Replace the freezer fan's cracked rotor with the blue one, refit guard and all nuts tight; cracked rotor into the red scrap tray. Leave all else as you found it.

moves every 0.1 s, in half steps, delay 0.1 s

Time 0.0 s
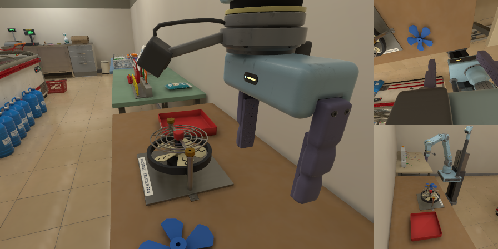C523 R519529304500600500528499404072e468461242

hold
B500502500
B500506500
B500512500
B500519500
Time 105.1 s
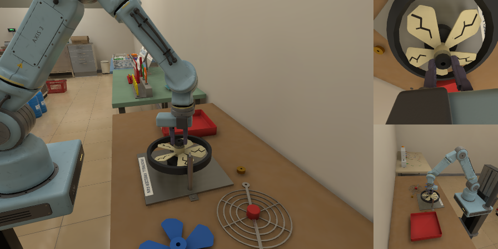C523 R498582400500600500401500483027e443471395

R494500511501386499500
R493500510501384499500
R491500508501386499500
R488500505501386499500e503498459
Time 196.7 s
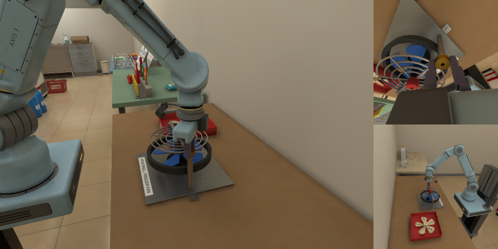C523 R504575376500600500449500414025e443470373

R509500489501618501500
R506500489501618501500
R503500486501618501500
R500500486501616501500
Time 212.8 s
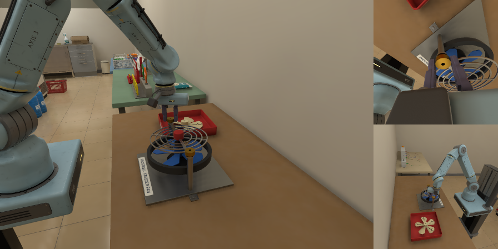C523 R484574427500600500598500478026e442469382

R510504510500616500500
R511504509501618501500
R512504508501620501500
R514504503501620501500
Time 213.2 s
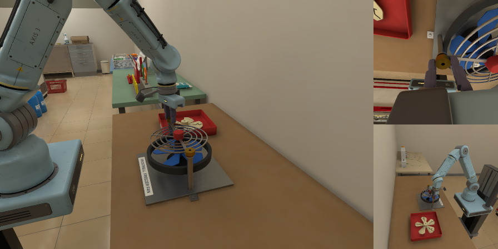C523 R486574429500600500538500408026e439468391

R514504500501620501500
R514504498501622501500
R512504495500620500500
R512504492500618500500
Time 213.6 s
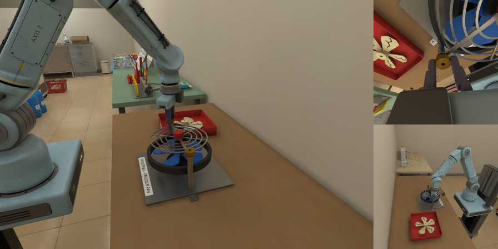C523 R488574429500600500462500408026e437468397

R509504489501620501500e495502521
R506504489501620501500e494502520
R503504486500620500500e491500525
R500504486500622500500
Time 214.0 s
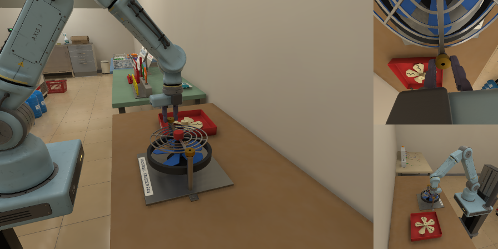C523 R490574427500600500402500482026e435468404

R496504487500620500500
R495504488500618500500
R493502490501608501500
R493502493500592503510
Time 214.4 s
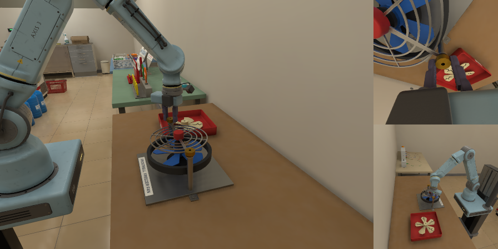C523 R490574424500600500423500564026e431467410

R494502497499558501509
R497500500500522500500
hold
hold
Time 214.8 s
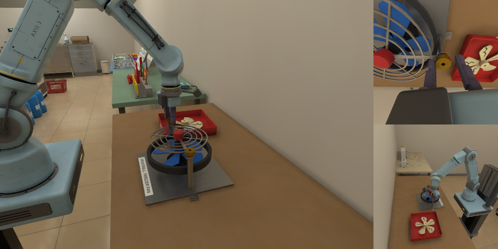C523 R489574423500600500450500586035e430468412

hold
R506500500500458500500
R513500502500414500500
R514500509500394500500e522502465
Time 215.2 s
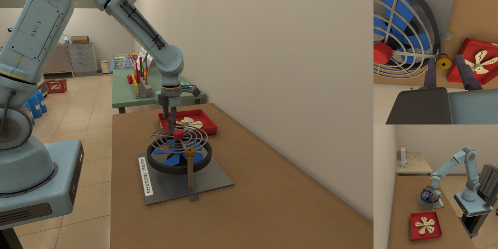C523 R490574423500600500426500567035e431468410

R509500513500386500500
R504498516500382500500
R501500518500380500500
R497500517500384500500
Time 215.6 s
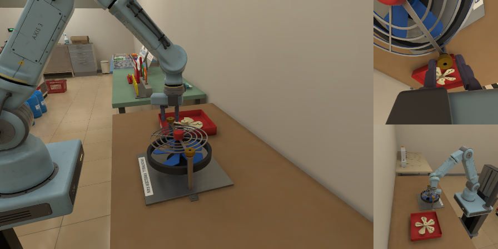C523 R491574426500600500400500496035e435468405

R492500515500384500500
R488500514500382500500
R487500512500380500500
R486500508500382500500
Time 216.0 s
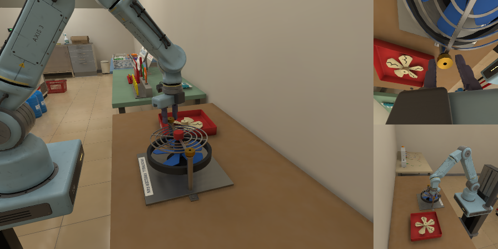C523 R490574430500600500440500420035e437468400

R484500504500382500500e510500466
R483500499500382500500e510500464
R483500497500384500500e508500465
R483500494500382500500
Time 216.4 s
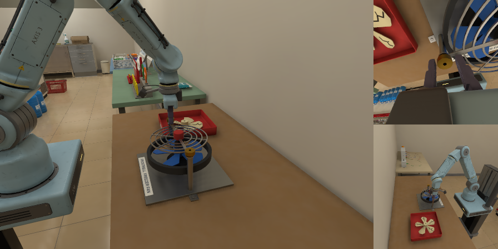C523 R486574430500600500535500406035e439468391

R485500490501382499500
R488500487501386499500
R492500486500386500500
R496502484500390500500
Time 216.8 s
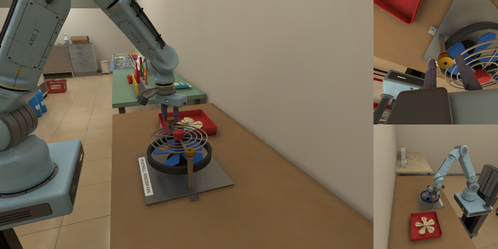C523 R483574428500600500595500467035e441469383

R499502484500392500500
R502500485500394500500
R505500485500394500500e518514458
R508500485500396500500e520518457
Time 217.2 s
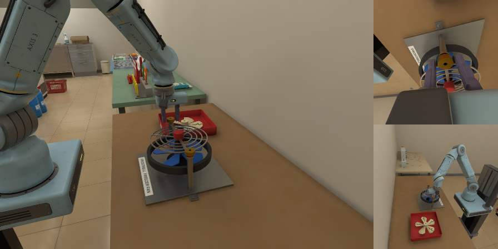C523 R483574424500600500588500547035e444471375

R510500488500398500500
R512500492500398500500e525524460
R514500498500402500500e528528463
R513500502500422500480
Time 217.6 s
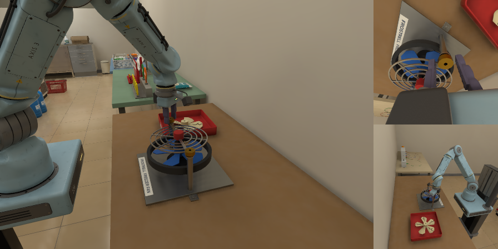C523 R485574422500600500539500592035e448475368

R507500504500458500500
R501500504
R501500501500504500500
R499500501500518500500
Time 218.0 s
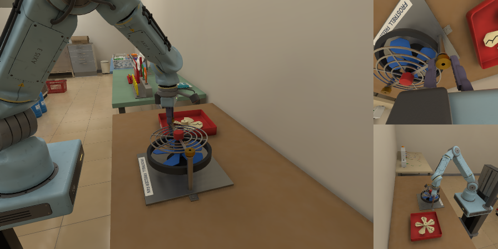C523 R487574423500600500514500599027e451478366

R496500501500550500500
R493500504500580500500
R491500505500594500500
R493500507500600500500
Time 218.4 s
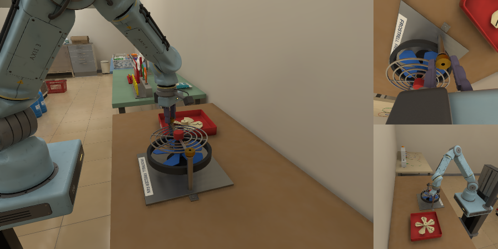C523 R485574424500600500554500584026e449476368

R494500508500604500500
R495500510500606500500e485486531
R498500510500610500500e488488531
R500500511500612500500e486488535
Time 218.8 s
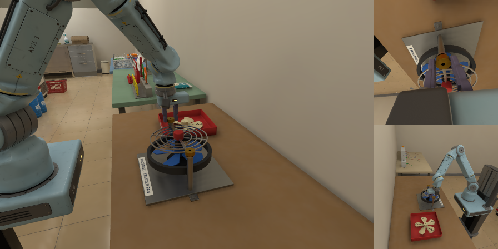C523 R484574426500600500599500510026e444471377

R504500510500612500500e486490538
R507500510500612500500e486492538
R508500509499614501500e487494536
R510500507499618501500e489496535
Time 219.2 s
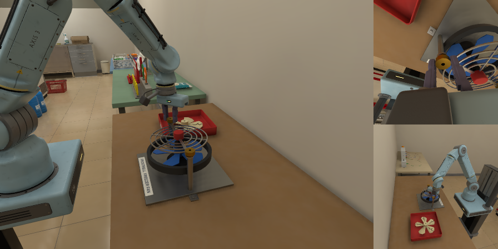C523 R484574428500600500580500440026e442469383

R510500505500616500500
R513500502500618500500
R513500499499618501500
R511500498500618503500
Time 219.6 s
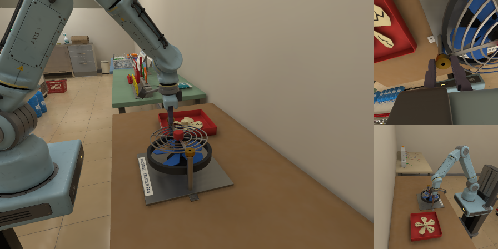C523 R487574429500600500493500400026e439468393

R510500493501618501500
R509502492500618500500
R507502490500620500500
R505502487501618501500e492498521
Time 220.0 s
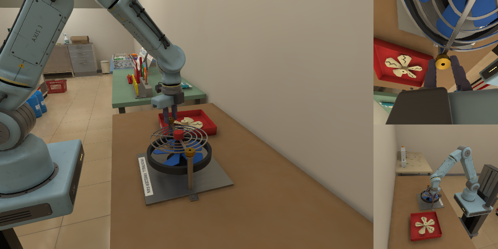C523 R490574428500600500425500434026e437468398

R502502487501618501500e491498519
R499502487500618503500e489500524
R496502487499620501500e486500526
R495502488499620501500
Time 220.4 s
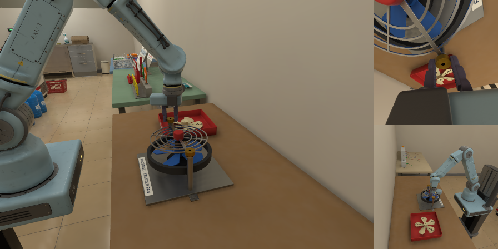C523 R490574425500600500402500518026e435468403

R492502491501610501500
R492502494501600501500
R493502496500570500510
R497502500499534501509
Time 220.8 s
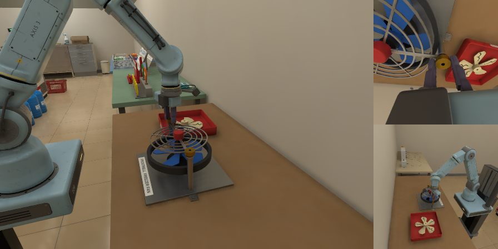C523 R489574423501600500446500584026e430467410

hold
hold
R499500501
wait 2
R506500503501458499500
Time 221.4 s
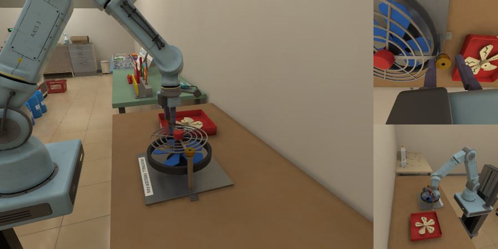C523 R489574423500600499450501587035e430468410

R511500503501416499500
R514500506500394500500
R511500512499388501500
R505500517500384500500
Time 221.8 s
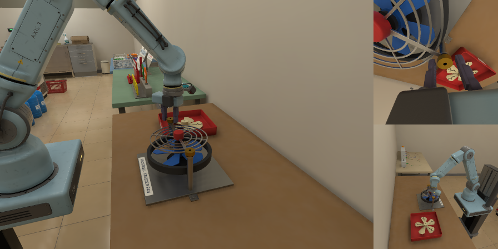C523 R491574424500600500409500542035e433468407

R501500518500382500500e518502469
R497500517500382500500
R494500514500384500500
R488500514500382500500
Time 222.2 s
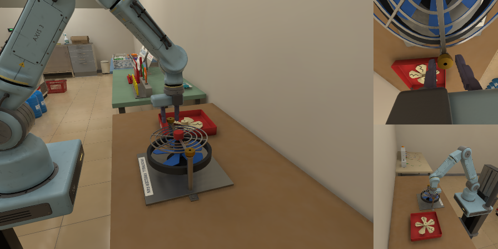C523 R491574428500600500416500446035e437468399

R487500512500382500500
R486500508500384500500
R483500505500382500500
R482500501500382500500e510502464
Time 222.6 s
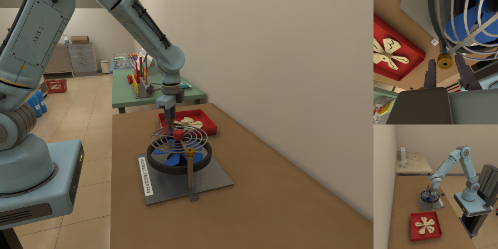C523 R488574430500600500479500402035e439469395

R483500497500382500500
R485500492500384500500
R486500491501382499500
R488500487501384499500
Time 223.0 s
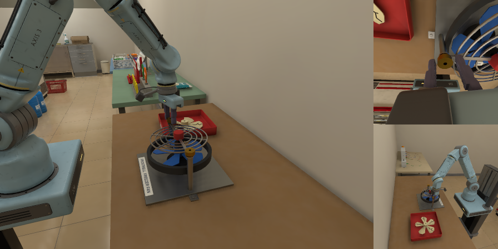C523 R484574430500600500563500422035e441469388

R492500486500388500500
R495500486500390500500
R498500483500392500500e516510458
R502500482500392500500e517514457
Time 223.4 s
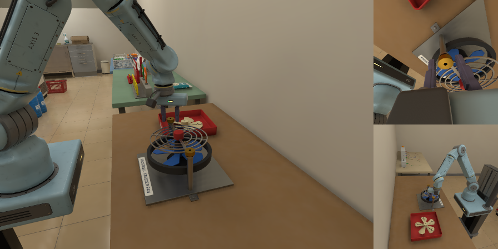C523 R483574426500600500600500506035e443470378

R506500483500392500500e518516458
R508500488500396500500
R509500489500396500500e523522460
R513502491500398500500e526528457
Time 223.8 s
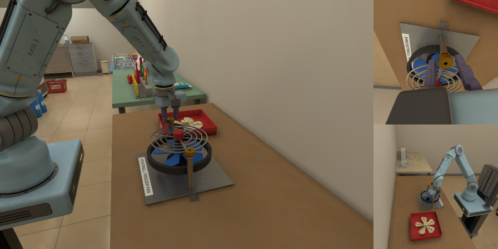C523 R484574423500600500572500569035e446473371

R514500495501406499500
R513500502500422500481
R507500504500456500500
R501500504
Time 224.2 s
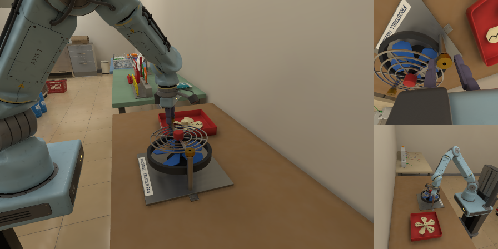C523 R487574423500600500517500599029e451478365

R499500501500504500500
R497500503500520500500
R494500503500548500500
R491500503501576501500
